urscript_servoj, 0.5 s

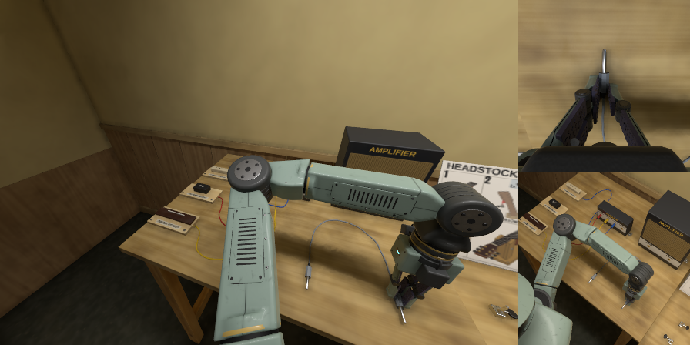R joints -13 107 77 120 65 92 -94, 464 -302 21, -7 2 -100, 26 97 0, 13. Torso joints 571. Base. Camera 246 6 464, 85 6 -52, 7 -100 0
servoj([-0.2281, 1.8661, 1.3525, 2.0930, 1.1365, 1.5999, -1.6441])
rq_move(228)
set_torso([0.571])
set_base([0.000, 0.000, 0.0000])

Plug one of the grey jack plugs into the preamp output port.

servoj([-0.2626, 1.8525, 1.2249, 2.0083, 1.0959, 1.7712, -1.2490])
rq_move(255)
set_base([0.000, 0.000, -0.0001])
